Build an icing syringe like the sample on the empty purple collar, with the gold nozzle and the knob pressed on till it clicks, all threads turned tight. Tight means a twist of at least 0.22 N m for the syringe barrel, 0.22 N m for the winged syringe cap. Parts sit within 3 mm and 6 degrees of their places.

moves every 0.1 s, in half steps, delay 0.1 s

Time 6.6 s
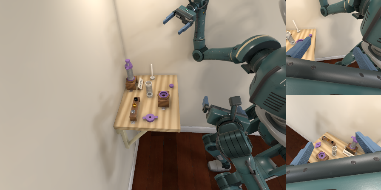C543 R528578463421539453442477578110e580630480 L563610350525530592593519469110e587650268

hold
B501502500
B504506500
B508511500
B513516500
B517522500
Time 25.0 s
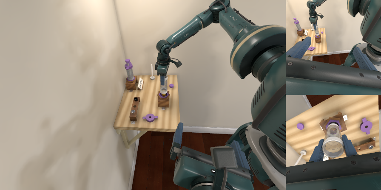C543 R516645427500600500472500404044e582559447 L529578297524530592593519469110e553618216

R500520498
R500516500
R500514500
R500512500
R500508500
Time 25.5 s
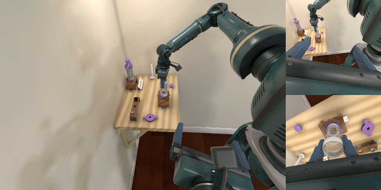C543 R516649427500600500472500404044e581562448 L529578297524530592593519469110e553618216

R500506500
hold
hold
hold
R500506500500544500500
R500506500500590502500
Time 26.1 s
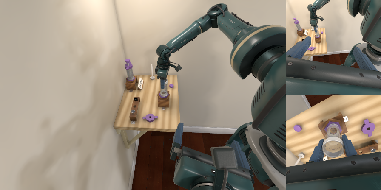C543 R516649427500600500469500405044e581563448 L529578297524530592593519469110e553618216

R500506500498610502500
R500504500498612502500
R500504498500612502500
R500504498500612502500
R500504498497612504500
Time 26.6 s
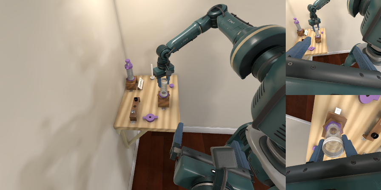C543 R516649427500600501403501474044e581564448 L529578297524530592593519469110e553618216

R500504500497612504500
R498504498498612502500
R498504498498612502500
R498504498498612502500
R498504498499612504500
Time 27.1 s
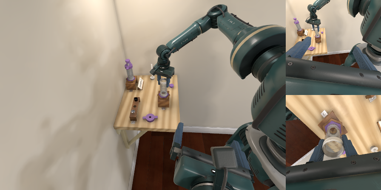C543 R516649427500600500428500569044e581564448 L529578297524530592593519469110e553618216

R498504498499612504500
R498504500497614504500
R498504500497612504500
R498504500500612502500
R498504500500612502500
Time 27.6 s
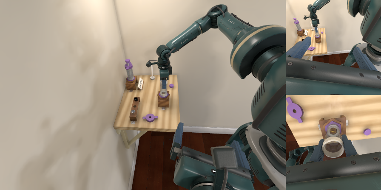C543 R516650427500600500522500598044e581564448 L529578297524530592593519469110e553618216

R498504500499612504500
R498504500499612504500
R498504500499612504500
R498504500500612502500
R498504500500612502500
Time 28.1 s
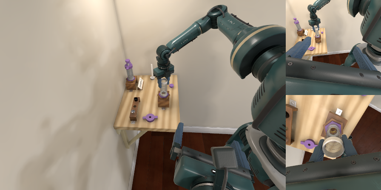C543 R516650427500600500595500532044e581565448 L529578297524530592593519469110e553618216

R500504500499610504500
R500504502499612504500
R500504502498612502500
R498504502498606502500
R500502500500566502500
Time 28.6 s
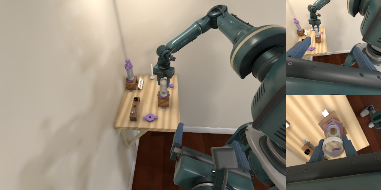C543 R516650427500600500577500436044e582564448 L529578297524530592593519469110e553618216

hold
hold
R500502500500502500500
hold
hold
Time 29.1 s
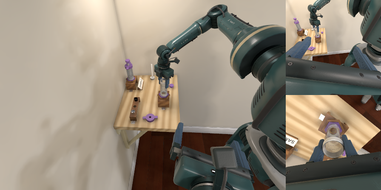C543 R516650427500600500563500422044e582564448 L529578297524530592593519469110e553618216

R500502500500500500513
hold
hold
hold
R500500500500492500500
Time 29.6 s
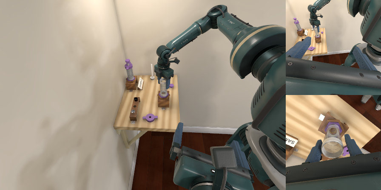C543 R516650427500600500563500422057e582564448 L529578297524530592593519469110e553618216

R500500500502456500500
R498500500502416500500
R498498500502394498500
R500498500502392498500
R500500500500390498500
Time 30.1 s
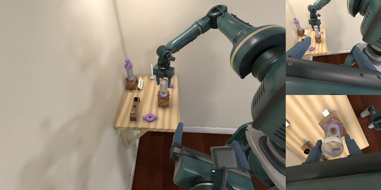C543 R516650427500600500597500474057e582564448 L529578297524530592593519469110e553618216

R500500500500392498500
R500500502502390498500
R500500500502390500500
R500500500500392500500
R500500500502392498500
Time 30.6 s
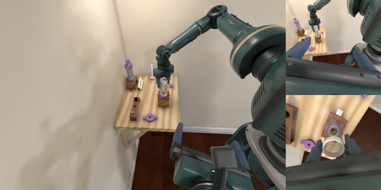C543 R516650427500600500573500568057e582564448 L529578297524530592593519469110e553618216

R500500500502392498500
R500500500502390498500
R500500500502390498500
R500500500500390498500
R500500500500390498500
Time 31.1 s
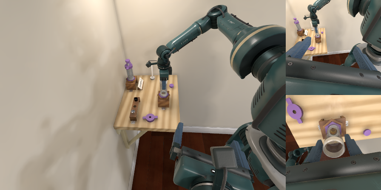C543 R516650427500600501481499598057e581565448 L529578297524530592593519469110e553618216

R500500500500392500500
R500500500502392500500
R500500500502390498500
R500500500502390498500
R500500500500390498500
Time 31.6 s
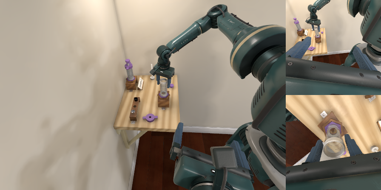C543 R516650427500600500407500536057e581564448 L529578297524530592593519469110e553618216

R500500500500392498500
R500500500502392498500
R500500500502390498500
R500500500502390498500
R500500500500392498500
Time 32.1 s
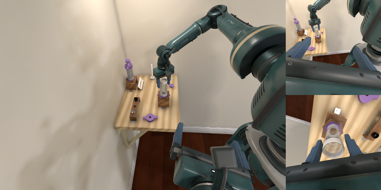C543 R516650427500600500420500440057e581564448 L529578297524530592593519469110e553618216

R500500500500392498500
R500500500502392500500
R500500500502398500500
R500500500500434498500
hold
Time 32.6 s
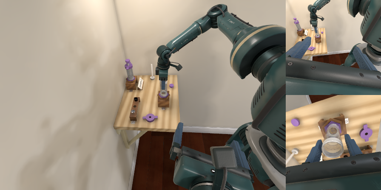C543 R516650427500600500503500400057e581564448 L529578297524530592593519469110e553618216

hold
hold
R500500500500500500477
hold
hold
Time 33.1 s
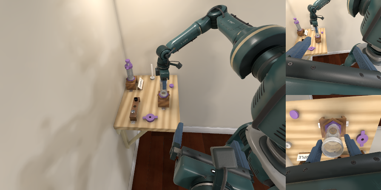C543 R516650427500600500507500400046e581564448 L529578297524530592593519469110e553618216

hold
hold
hold
R500500500500524500500
R500500500500568502500
R500500500500598502500
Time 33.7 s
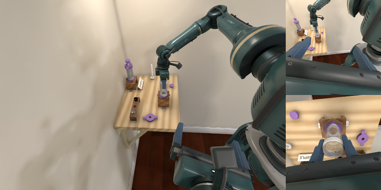C543 R516650427500600500493500400044e581564448 L529578297524530592593519469110e553618216

R500500500498608502500
R500500500498610502500
R500500498498608502500
R500500498498610502500
R500500498498610502500
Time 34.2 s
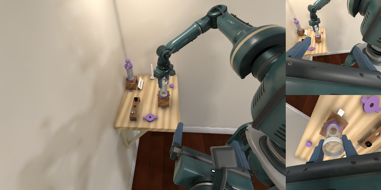C543 R516650427500600501413500451044e581564448 L529578297524530592593519469110e553618216

R498500498498608502500
R498500498498608502500
R498500498495610503500
R498500498497610504500
R498500498497610504500
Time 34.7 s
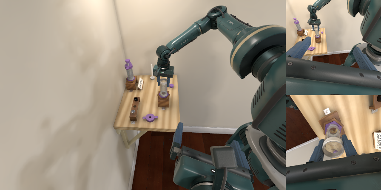C543 R516650427500600501412500548044e581565448 L529578297524530592593519469110e553618216

R498500498497608504500
R498500500497608504500
R496500499497610504500
R496500499497610504500
R496500499499608504500
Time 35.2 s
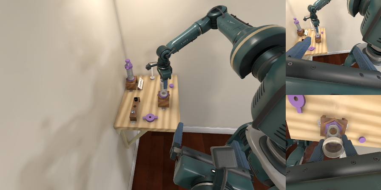C543 R516650427501600500495500600044e581565448 L529578297524530592593519469110e553618216

R496500499499610504500
R496500499499610504500
R498500500499608504500
R498500502499608504500
R498500502499610504500
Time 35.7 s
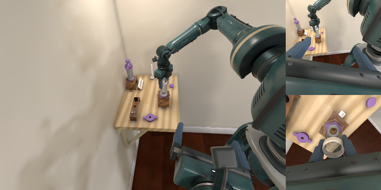C543 R516650427501600500582499558044e582565448 L529578297524530592593519469110e553618216

R498500502500610502500
R498500502500610502500
R498500502500610502500
R498500502500608502500
R500502502500608502500
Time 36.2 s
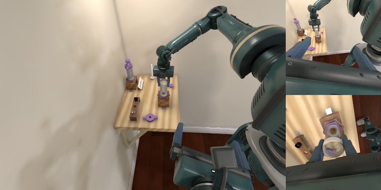C543 R516650427500600500592499461044e582565448 L529578297524530592593519469110e553618216

R500502502500586502500
R500500500502542502500
R500500500502512500500
hold
hold
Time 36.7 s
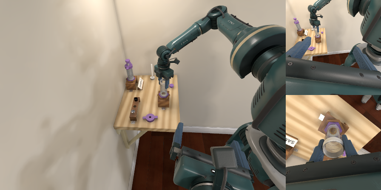C543 R516650427500600500563500422044e582565448 L529578297524530592593519469110e553618216

R500500502500500500513
hold
hold
hold
R500500498502476500500
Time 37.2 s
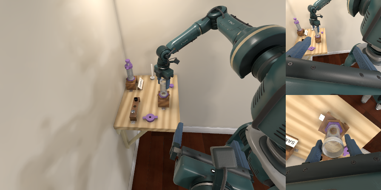C543 R516650427500600500563500422057e582565448 L529578297524530592593519469110e553618216

R500500500502436500500
R500500500500408498500
R500500500500398498500
R500500500502396498500
R500500500502396498500
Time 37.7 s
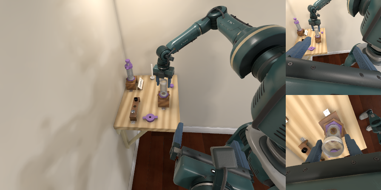C543 R516650427500600500598500480057e582565448 L529578297524530592593519469110e553618216

R500500498500396498500
R500500500500398500500
R500500500502396500500
R500500500502396498500
R500500500500420498500
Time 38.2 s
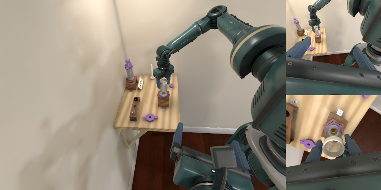C543 R516650427500600500573500569057e582565448 L529578297524530592593519469110e553618216

R500500500500460500500
hold
hold
hold
R500500500500500500477
hold
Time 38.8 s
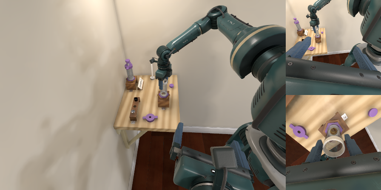C543 R516650427500600500551500586057e582565448 L529578297524530592593519469110e553618216

hold
hold
hold
hold
R500500500500524500500
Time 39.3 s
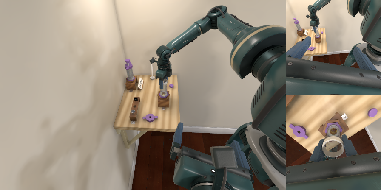C543 R516650427500600500551500586044e582565448 L529578297524530592593519469110e553618216

R500500500498564500500
R500500500498592502500
R500500500498602502500
R500500500498604502500
R498500500498604502500
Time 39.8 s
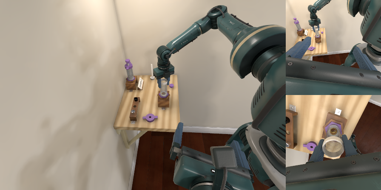C543 R516651427500600500597500524044e582565448 L529578297524530592593519469110e553618216

R498500498498604502500
R498500498498602502500
R498500498498604502500
R498500498498604502500
R498500498498582502500
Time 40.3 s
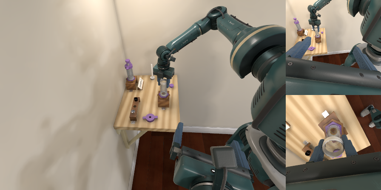C543 R516651427501600500577500436045e581566448 L529578297524530592593519469110e553618216

R500500502500544502500
R500500502500516502500
hold
hold
R500500502500508500511
hold
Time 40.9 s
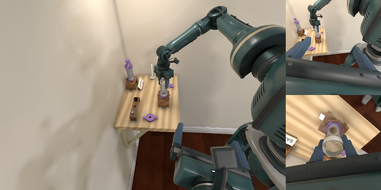C543 R516651427500600500566500424043e582566448 L529578297524530592593519469110e553618216

hold
hold
hold
hold
R500472498
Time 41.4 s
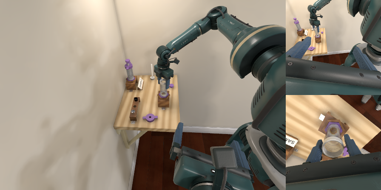C543 R516650427500600500563500422054e582565448 L529578297524530592593519469110e553618216

R500440500502498500500e505446495
R499416506506490501500e505434491
R497414518510482500500e509448491
R487426543514474498500e507472495
R480448568517470494500e498492498
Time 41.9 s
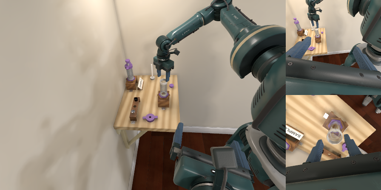C543 R515633430500600506570504429054e584553446 L529578297525530592593519469110e553618216

R473476583519470493500
R472498591519470493473
R472512593519468493500
R472518589517470493500
R478522576515474492500e480528501
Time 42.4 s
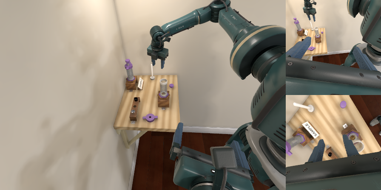C543 R508630453501597522588509453038e580562447 L529578297524530592593519469110e553618216

R482522564515478494500e473486494
R479520556515480496500e465466489
R476526563515478492500
R474532575516474490500
R474540581518470489500
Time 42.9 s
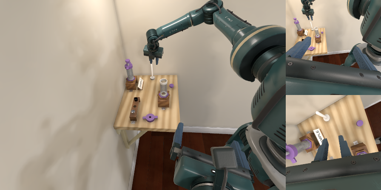C543 R502636471502594535596507474027e569556444 L529578297524530592593519469110e553618216

R476544579518472489500
R482544564516478490500
R489540547511484494500
R496526526505492497500
hold
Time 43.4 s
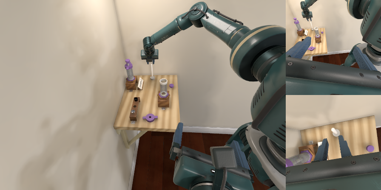C543 R498648488502588547600500495027e556559440 L529578297524530592593519469110e553618216

R500500502
hold
hold
R505510507
R510524514
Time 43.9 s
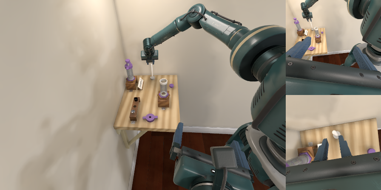C543 R498649489502588547600500495027e556559440 L529578297524530592593519469110e553618216

R509538518500498498500e475510488
R502534514e444494467
R497516510e451486466
R497500504502500502500e476488482
hold
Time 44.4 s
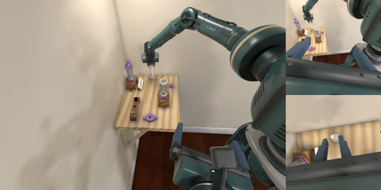C543 R499655492502588547600500495027e547559434 L529578297524530592593519469110e553618216

hold
hold
R500498500 L500502500
L500508500
Re506504503 L500514500e500514500
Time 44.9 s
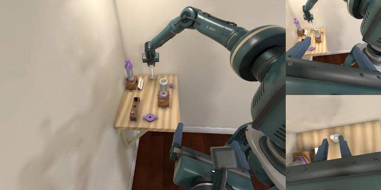C543 R500655492502588547600500495027e547558434 L529579297524530592593519469110e553618216

Re510508503 L500520500e498520500
R500498500e510510503 L500522500e496526499
Re510510502 L500526500e498528500
Re512512502 L500534500e500534500
Re514514502 L500536500e500536500
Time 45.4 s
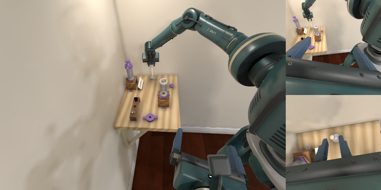C543 R499654492502588547600500495027e550561435 L529586297524530592593519469110e553625215

R502500502e516516502 L500540500e500540500
Re516518502 L500542500e500542500
R502498500e516518500 L500542500e500542500
Re514518500 L500542500e500542500
Re512520500 L500542500e500542500
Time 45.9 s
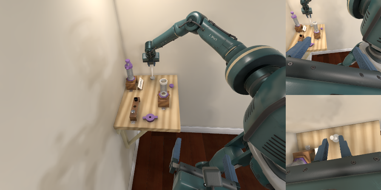C543 R500654492502588547600500496027e554566435 L529597297525530592593519469110e553637215

R502500500e512522500 L500540500e500542500
Re512522500 L500538500e498540500
R500500500e510520498 L500534500e498534500
R500500500e506518499 L500530500e500530500
Re506514499 L500526500e500526500
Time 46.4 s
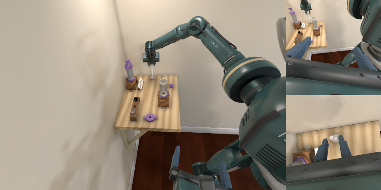C543 R500654492502588547600500496027e557571435 L529607297524530592593519469110e553647215

R500502500500502500500e504512499 L500522500e500522500
Re502510498 L500516500e500516500
L500508500
hold
hold
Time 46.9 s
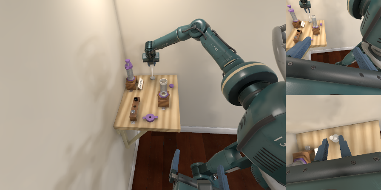C543 R500655492502588547600500495027e558573435 L529611297524530592593519469110e553650215

hold
R497510504504500499500
R497518508508498499500
R496522512
R498520512504500501500
R501514508
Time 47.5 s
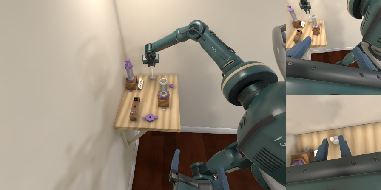C543 R499658494502586550600500496027e555575434 L529611297524530592593519469110e553650215

R500506502500500500500
hold
R500500500
R500500500500500500481
hold
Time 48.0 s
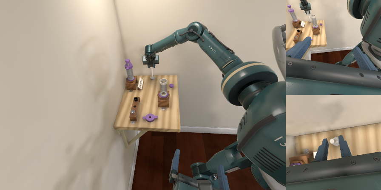C543 R499659495503586551600500495027e555575434 L529611297524530592593519469110e553650215

hold
hold
hold
hold
R500500500500500500497
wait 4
R500472498498494500500
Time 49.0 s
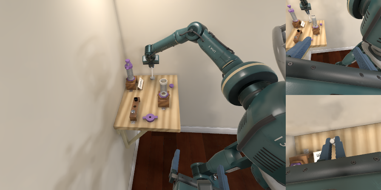C543 R499659495503586551600500495010e555575434 L529611297524530592593519469110e553650215

R499440494496488499500
R495420477494478499500
R494416461494470497500
R494418445494466497500
R496424435494464497500
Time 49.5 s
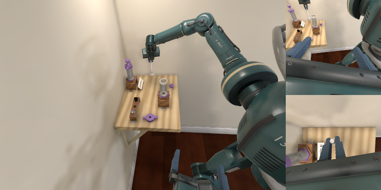C543 R497640487493588546598499518010e567564434 L529611297525530592593519469110e553650215

R499434427494464497500
R500438421494464499500
R504442418496464499500
R510444419498464500500
R515448417498464502500
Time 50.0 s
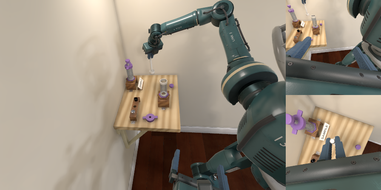C543 R498623466479590538587500550010e582555431 L529611297525530592593519469110e553650215

R519450414500464502500
R525452415502464502500
R529454413502462502500
R535460414501464504500e569520511
R541464415501464504500e571530515
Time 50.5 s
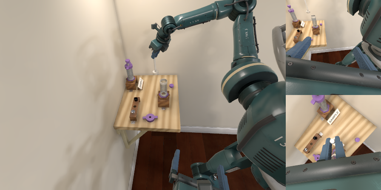C543 R505610442464589529565501576010e600553430 L529611297525530592593519469110e553650215

R547470420503464505500e570528507
R550478423505466505500e565540512
R544496438503474505500e551542514
R530514460502484502500e533526507
R515514482
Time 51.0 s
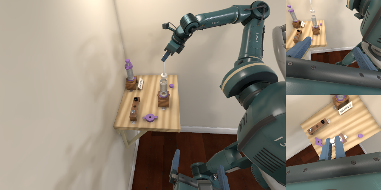C543 R517607425454586521542500591010e615561432 L529611297525530592593519469110e553650215

R505506493
hold
hold
hold
hold
R492502511
